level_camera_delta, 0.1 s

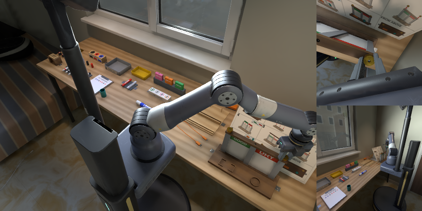R 512 817 485, 0 100 0, 100 0 -1, 25. Base. Camera 1792, -3 71 71, 100 4 0

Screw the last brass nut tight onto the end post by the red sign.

R500500500500509500490 B500500500
